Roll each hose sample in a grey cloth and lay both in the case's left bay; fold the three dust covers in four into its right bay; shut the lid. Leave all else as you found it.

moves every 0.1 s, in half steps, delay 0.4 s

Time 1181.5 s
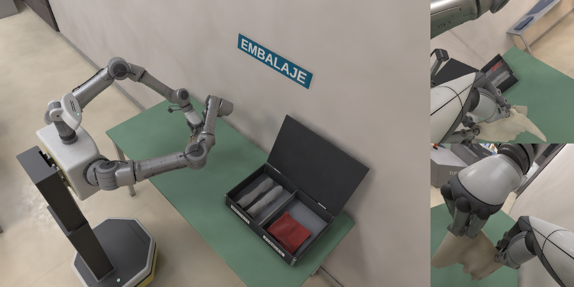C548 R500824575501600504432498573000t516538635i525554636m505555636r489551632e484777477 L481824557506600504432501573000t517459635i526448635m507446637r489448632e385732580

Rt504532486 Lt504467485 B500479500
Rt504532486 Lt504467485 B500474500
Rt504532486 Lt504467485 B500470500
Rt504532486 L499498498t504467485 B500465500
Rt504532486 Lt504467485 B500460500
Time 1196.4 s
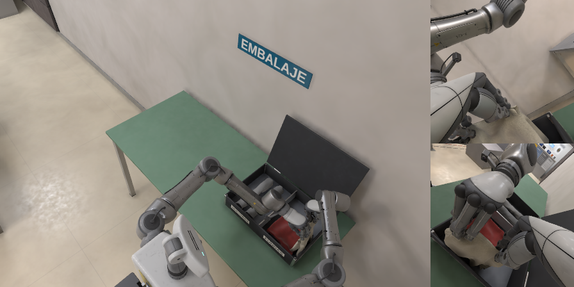C548 R629851438518598488426522564000t516538635i525554636m505555636r489551632e609794349 L614853416543586471435551556000t517459635i526448635m507446637r489448632e498799475

R482506515502504499500t504532486 L478504521505504504500t504467485
R480506514t504532486 L479504519503502505500t504467485
R480508514501502502500t504532486 L479506519503502505500t504467485
R480514517501504502500t504532486 L476512522506504505500t504467485
R481520518503506500500t504532486 L476518525506506505500t504467485
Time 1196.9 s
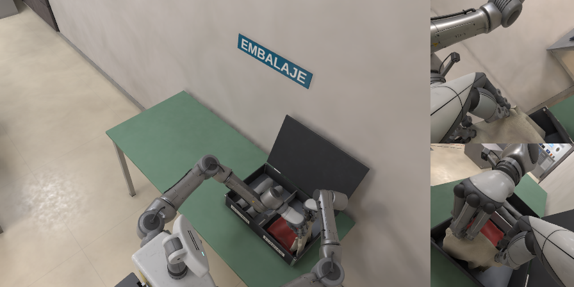C548 R627853441518598488427521565000t516538635i525554636m505555636r489551632e608795351 L610854420541587473435548558000t517459635i526448635m507446637r489448632e496795476

R479524519t504532486 L475522523503506505500t504468485
R479524519500504500500t504532486 L475522523503504505500t504468485
R478524518501504502500t504532486 L476520525503504505500t504468485
R480520517503504500500t504532486 L476518522503504505500t504468486
R487512509t504532486 L485512513t504467486
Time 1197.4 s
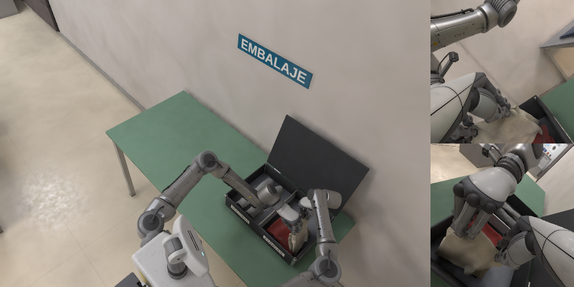C548 R622857446517598489429520568000t516538635i525554636m505555636r489551632e607798354 L605858426536590476435543563000t517459635i526448635m507446637r489448632e493790478

Rt504532486 Lt504468486
Rt504532486 Lt504468486
Rt504532486 Lt504468485
Rt504532486 Lt504468486
Rt504532486 Lt504468486
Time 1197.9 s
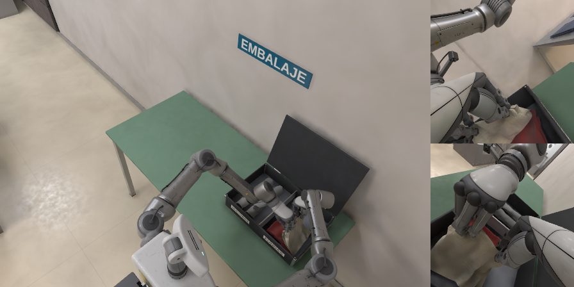C548 R618863450516598489431519570000t516538635i525554636m505555636r489551632e606801356 L600863432532592477435539566000t517459635i526448635m507446637r489448632e492789479

R503490493t504532486 L503492493t504468486
R513478484496502498500t504532486 L512480482498500497500t504468486
R519470475t504532486e503478500 L519474475495500493500t504468486
R520470473496500498500t504532486 L520472473495500493500t504468486
R520470476495500496500t504532486 L520472473495500493500t504468486
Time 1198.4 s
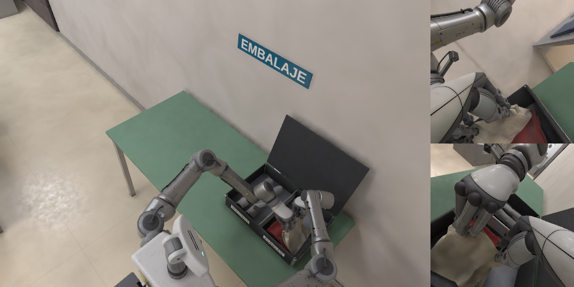C548 R619862450516598489431519570000t516538635i525554636m505555636r489551632e606801356 L600863431532592477435539566000t517459635i526448635m507446637r489448632e492789478

R520470476495500496500t504532486 L520472473495500493500t504468486
R519470475t504532486 L520474476494500495500t504468486
R519472475498500497500t504532486 L520474476494500495500t504468486
R520474473498500497500t504532486 L519476475495500493500t504468486
R519474475496500498500t504532486 L517478476495500493500t504467486
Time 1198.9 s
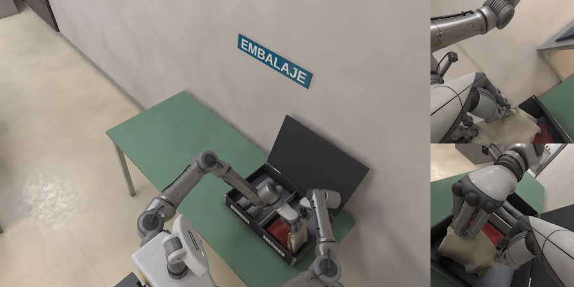C548 R625855443519597485432524569000t516538635i525554636m505555636r489551632e608795353 L606856424537589473438545564000t517459635i526448635m507446637r489448632e495790476

R517474476496500498500t504532486 L517478476494500495500t504467486
R520474476t504532486 L518478477494502495500t504467486
R517482476498502497500t504532486 L517484478497502495500t504468485
R515494480t504532486 L513492481t504468485m498512493
R513500481t504532486 L512498482499500498500t504468485
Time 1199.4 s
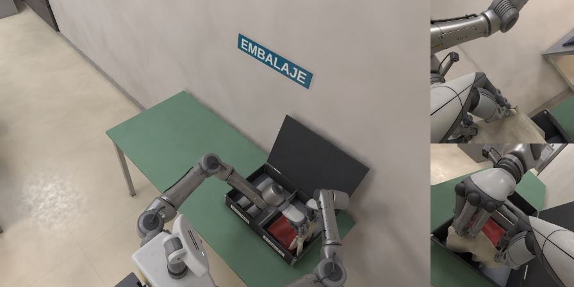C548 R631848436521596483433527569000t516538635i525554636m505555636r489551632e609791348 L613849418541586468440551561000t517459635i526448635m507446637r489448632e499792474

R512502482497502500500t504532486 L511500485t504468486
R508506487t504532486e496498505 L506502488t504468486m501509495
R501508494499500498500t504532486 L501506494t504469486
R497508500t504532486 L497508500t504469486
R496512501t504532486 L496508501t504469486
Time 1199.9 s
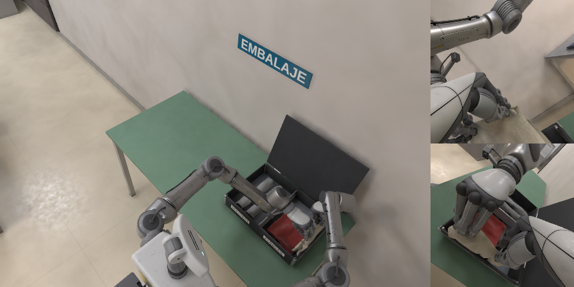C548 R636846431522596481434529569000t516538635i525554636m505555636r489551632e611790344 L617848412542584466442554561000t517458635i526447635m504449635r489449632e503794471

R496512498t504532486 L497508500500502500500t504469486
R496512498t504532486 L497506500t504469486
R497508500t504532486 L497504500t504469486
Rt504532486 Lt504469486
Rt504532486 Lt504470486
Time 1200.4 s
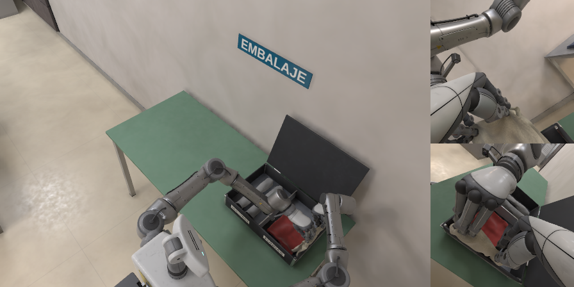C548 R637850430522595480434530569000t516538635i525554636m505555636r489551632e611791344 L618850412542584466442554561000t517457635i526447635m505449635r489449632e504796470

Rt504532486 Lt504470486
Rt504532486 Lt504471486
Rt504532486 Lt504471486
Rt504532486 Lt504471486
Rt504532486 L496496501t504471486
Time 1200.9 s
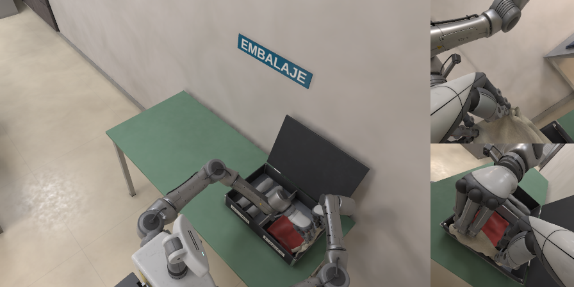C548 R637851430522595480434530569000t516538635i525554636m505555636r489551632e611792344 L618851412542584466442554562000t517456635i526447635m505449636r489449632e504796470

Rt504532486 Lt504471486
Rt504532486 Lt504471486
Rt504532486 Lt504471486
Rt504532486 Lt504471486
Rt504532486 Lt504471486
R494504499t504532486 L494504499t504471486
R494512499t504532486 L496512501t504471486
R496516501502500499500t504532486 L496516501500498500500t504471486
R496516501t504532486 L494516502t504471486
R487510506t504532486 L487510509t504471486
R482502515t504532486 L483502517t504471486
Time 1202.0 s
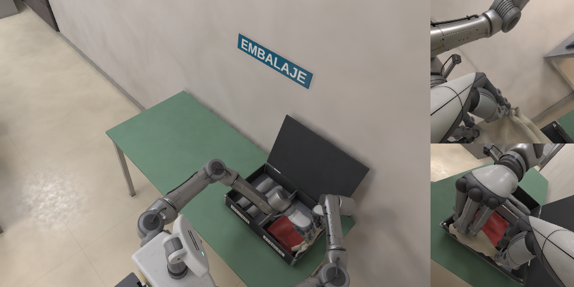C548 R637852430522595480434530569000t516538635i525554636m505555636r489551632e611793344 L618852412542584466442554562000t517456635i526447635m505449635r489449632e504797470

R479498519t504532486 L478500521501500502500t504471486
R479498519503500500500t504532486 L477500519502502503500t504471486
R478500518t504532486 L479500519t504471486
R478502518t504532486 L479500519502500503500t503471486
R479502519501502502500t504532486 L477502519505500504500t503471486
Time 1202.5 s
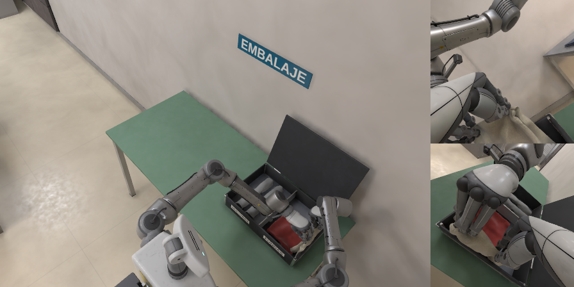C548 R635855433523596481434529569000t516538635i525554636m505555636r489551632e610794346 L616855414542584467442553561000t517456635i526447635m505449635r489449632e501799472

R478502521t504532486 L478502521505500504500t503471486
R477504519504500502500t504532486 L478504521503500505500t503471486
R477504519t504532486 L478506521503502505500t503471486
R478504518501500502500t504532486e488504525 L478506521505502504500t503471486
R478506521501500502500t504532486e487504526 L478506521505500504500t503471486
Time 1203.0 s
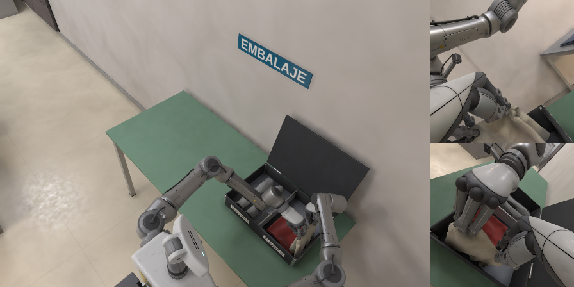C548 R630856438521596482435527570000t516538635i525554636m505555636r489551632e609796350 L610856420539586469441550563000t517456634i526447635m505449635r489449632e497795475

R476510522504500502500t504532486e489508522 L478510521505500504500t503471486
R477514519t504532486 L478514521505500504500t503471486
R478514521503500500500t504532486 L477516519503500505500t503471486
R477516519502500503500t504532486 L477516519503500505500t503471486
R477516519502500503500t504532486 L478516521505500504500t503471486
